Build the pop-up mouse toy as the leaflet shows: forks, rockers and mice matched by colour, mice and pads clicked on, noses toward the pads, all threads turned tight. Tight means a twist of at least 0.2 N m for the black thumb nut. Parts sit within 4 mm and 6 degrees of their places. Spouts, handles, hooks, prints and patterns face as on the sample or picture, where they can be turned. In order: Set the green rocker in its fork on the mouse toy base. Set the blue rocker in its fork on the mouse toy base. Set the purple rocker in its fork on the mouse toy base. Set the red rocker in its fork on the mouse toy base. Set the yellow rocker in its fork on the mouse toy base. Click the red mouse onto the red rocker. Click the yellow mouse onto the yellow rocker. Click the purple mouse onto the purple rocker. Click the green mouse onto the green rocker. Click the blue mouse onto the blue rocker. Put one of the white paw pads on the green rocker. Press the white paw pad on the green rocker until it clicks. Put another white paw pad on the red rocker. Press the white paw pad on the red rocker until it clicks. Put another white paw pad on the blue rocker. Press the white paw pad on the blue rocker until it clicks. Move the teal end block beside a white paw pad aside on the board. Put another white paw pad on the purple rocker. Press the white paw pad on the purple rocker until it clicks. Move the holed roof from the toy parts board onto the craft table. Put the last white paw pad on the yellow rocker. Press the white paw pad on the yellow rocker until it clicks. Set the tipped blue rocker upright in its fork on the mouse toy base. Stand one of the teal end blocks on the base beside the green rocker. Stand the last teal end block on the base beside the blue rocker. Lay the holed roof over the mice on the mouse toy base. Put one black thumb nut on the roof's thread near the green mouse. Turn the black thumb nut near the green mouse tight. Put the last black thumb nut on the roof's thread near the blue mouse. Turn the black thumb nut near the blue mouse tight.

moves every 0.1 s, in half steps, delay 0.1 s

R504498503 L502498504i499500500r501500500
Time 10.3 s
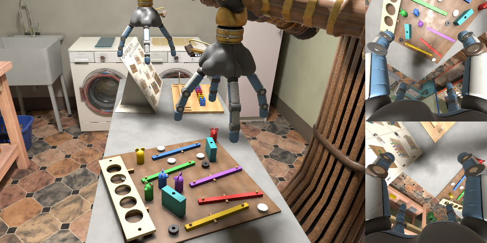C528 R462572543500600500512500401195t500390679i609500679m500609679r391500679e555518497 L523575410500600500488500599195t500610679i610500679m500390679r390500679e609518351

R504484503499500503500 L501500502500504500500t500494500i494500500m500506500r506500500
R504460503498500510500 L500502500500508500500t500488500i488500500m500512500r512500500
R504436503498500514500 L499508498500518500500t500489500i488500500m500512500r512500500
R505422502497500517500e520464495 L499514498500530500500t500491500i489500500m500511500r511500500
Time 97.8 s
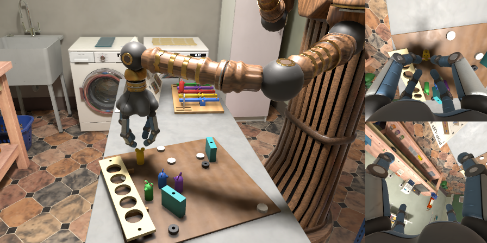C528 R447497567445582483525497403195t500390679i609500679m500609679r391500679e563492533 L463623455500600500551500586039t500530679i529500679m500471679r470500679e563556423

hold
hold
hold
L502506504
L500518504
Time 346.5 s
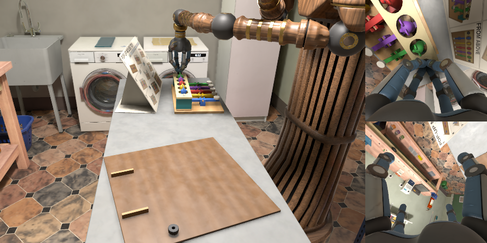C528 R447497567445582483525497403195t500390679i609500679m500609679r391500679e563492532 L496620646500600500408501460006t500513680i512500679m500488679r488501679e543545553

L504508498500504500500
hold
Li499499500
L504506498501496502500
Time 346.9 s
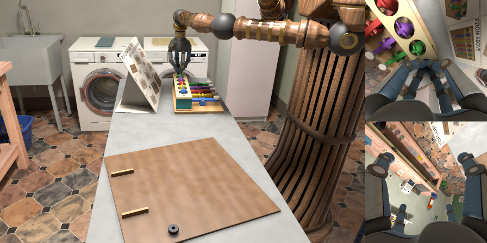C528 R447497567445582483525497403195t500390679i609500679m500609679r391500679e563492532 L496620646500600500406500466006t500513680i512500679m500488679r488501679e543545553

L504500498501482502500e497494499
L504494498500462500500
L504494500500436500500r501500500
L504496498500416500500i500500499
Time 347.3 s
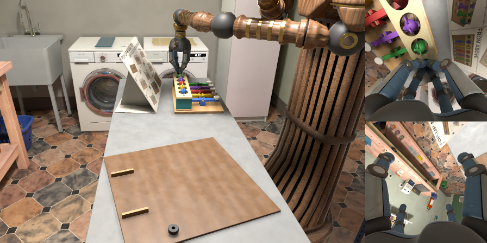C528 R447497567445582483525497403195t500390679i609500679m500609679r391500679e563491532 L496620646500600500416500446006t500513680i512500679m500487679r487500679e543544553

L503496496500408500500e500500500
L503498496500408500500
L504498498500408500500i499500500e501498502
L504498498500406500500
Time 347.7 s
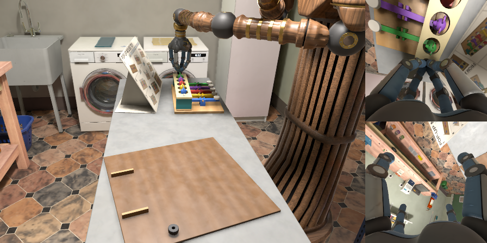C528 R447497567445582483525497403195t500390679i609500679m500609679r391500679e563491532 L496619646500600500470500405006t500513680i513500679m500487679r487500679e543544553

L502496499500406500500
Re494502505 L504498498500408500500e502500504
L504500498500408500500
L504498498501408502500
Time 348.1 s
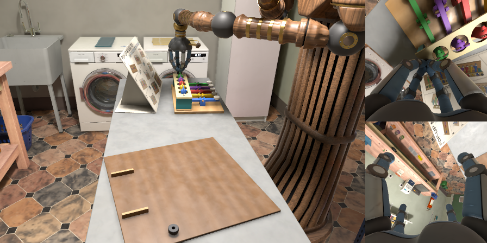C528 R447497567445582483525497403195t500390679i609500679m500609679r391500679e563491532 L496620646500600500540500409006t500513680i513500679m500487679r487500679e543543553

Re493500503 L504498498501408502500e501498502
L503498496500406500500
L504496498500406500500
Re495502503 L502498499500408500500e502498504
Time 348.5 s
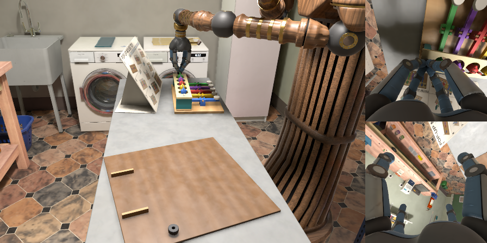C528 R447497567445582483525497403195t500390679i609500679m500609679r391500679e563491532 L496619646500600500591500458006t500513680i513500679m500487679r487500679e543543553

L502498499502408499500
L501496497501408502500
L503498496500408500500e502500499
Re488506503 L504498498500406500500
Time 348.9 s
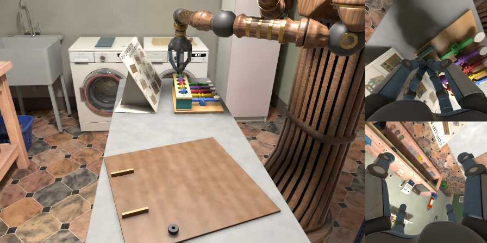C528 R447497567445582483525497403195t500390679i609500679m500609679r391500679e563491532 L496619646500600500596500527006t500513680i513500679m500487679r487500679e543542553

L504498498500406500500
L504500498500408500500e503500501
L502498499501408502500
L504498498501408502500
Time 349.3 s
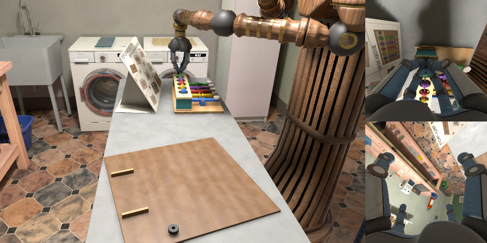C528 R447497567445582483525497403195t500390679i609500679m500609679r391500679e563491532 L496619646500600500554500584006t500513680i513500679m500487679r487500679e543542553

L505502496500424500500e501502502
L503510496500472500500
L502514499500524500500
L504514498500564500500
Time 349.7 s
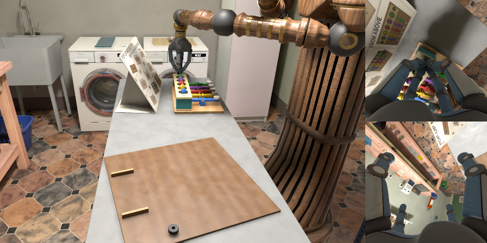C528 R447497567445582483525497403195t500390679i609500679m500609679r391500679e563492532 L496620646500600500520500598006t500513680i512500679m500487679r487500679e543541553

L504514498500588500500e501510502
L504514498500598500500e500508500
L504514498500598500500e499512503
L504514498500596500500i499501499r501500499e499516503
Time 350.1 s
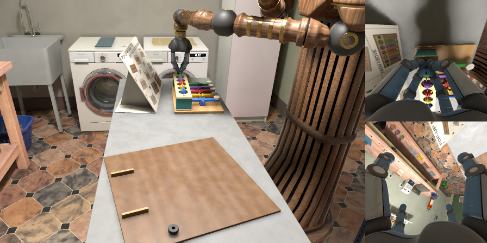C528 R447497567445582483525497403195t500390679i609500679m500609679r391500679e563491532 L496620646500600500575500567006t500513680i512500679m500487679r488500679e543541553

L504514500500598500500r502500499e500514504
L504514500499598498500e503514505
L504514500499598498500r502499500e503514505
L506514499500598500500e498514501
